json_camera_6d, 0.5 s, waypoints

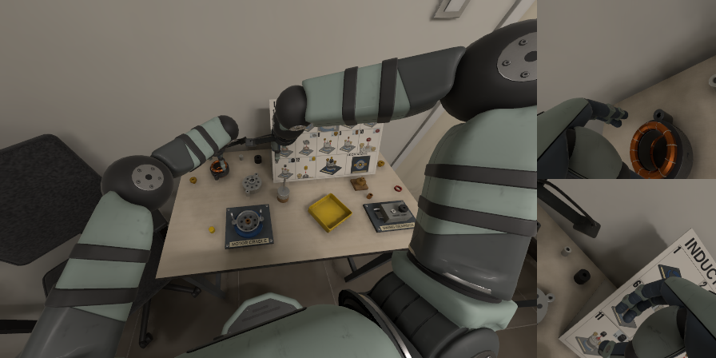R 25 -82 565, 0 63 78, -4 -78 63, 32, tips 13 17 104, 20 62 105, 5 61 105, -8 34 56. L -198 -67 688, -2 64 77, 65 59 -47, 81, tips 13 10 103, 20 -89 104, 5 -90 105, -8 -34 56. Base. Head -16 51. Camera 561, 0 -63 -78
{"right": {"position": [0.025, -0.082, 0.565], "rotation": [-0.999, 0.034, -0.029, -0.044, -0.779, 0.625], "gripper": 0.032, "thumb": [0.013, 0.017, 0.104], "index": [0.020, 0.062, 0.105], "middle": [0.005, 0.061, 0.105], "ring": [-0.008, 0.034, 0.056]}, "left": {"position": [-0.198, -0.067, 0.688], "rotation": [0.756, -0.496, 0.426, 0.654, 0.590, -0.474], "gripper": 0.081, "thumb": [0.013, 0.010, 0.103], "index": [0.020, -0.089, 0.104], "middle": [0.005, -0.090, 0.105], "ring": [-0.008, -0.034, 0.056]}, "base": [0.000, 0.000, 0.000], "head": [-0.282, 0.885]}

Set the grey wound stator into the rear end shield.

{"right": {"position": [0.025, -0.082, 0.565], "rotation": [-0.999, 0.034, -0.029, -0.045, -0.780, 0.625], "gripper": 0.032, "thumb": [0.013, 0.017, 0.105], "index": [0.020, 0.062, 0.105], "middle": [0.005, 0.061, 0.105], "ring": [-0.009, 0.034, 0.056]}, "left": {"position": [-0.198, -0.043, 0.726], "rotation": [0.756, -0.496, 0.427, 0.654, 0.589, -0.474], "gripper": 0.081, "thumb": [0.013, 0.010, 0.103], "index": [0.020, -0.089, 0.104], "middle": [0.005, -0.089, 0.105], "ring": [-0.008, -0.034, 0.055]}, "base": [0.000, 0.000, 0.000], "head": [-0.282, 0.885]}
